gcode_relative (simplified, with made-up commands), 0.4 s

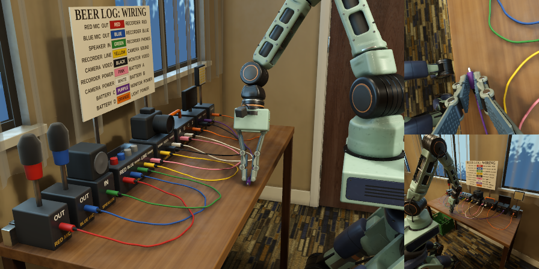R 347 58 29, -4 35 -94, 99 12 0, 11. Base. Camera 87 1077 480, 35 -89 -30, -93 -35 -3

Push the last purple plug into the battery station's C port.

G91 G1 X47.1 Y-8.1 Z37.2 A0.4 B0.0 C-12.4 S0.2
